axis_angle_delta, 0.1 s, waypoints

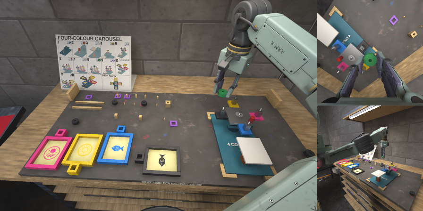R 711 -205 207, 0 0 -100, 69 73 0, 32. Base. Camera 239 6 554, 73 5 -68, 7 -100 0

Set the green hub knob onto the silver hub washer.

position: -2.4 -6.5 -2.2; rotation: 0.00 -0.01 1.00 16.6; gripper: 0.0
base: 0.0 0.0 0.0
